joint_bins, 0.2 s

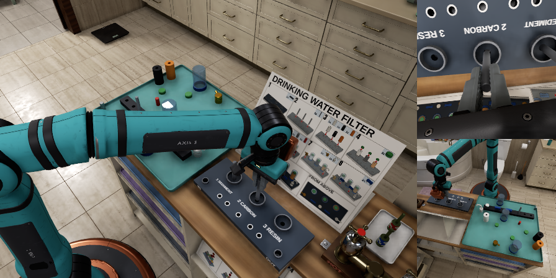R joints 41 2 102 0 76 -31, 519 -407 122, 0 -1 -100, 18 98 -1, 11. Camera 48 -571 844, 55 38 -74, 54 -84 -3

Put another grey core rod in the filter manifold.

128 128 129 128 127 128 0
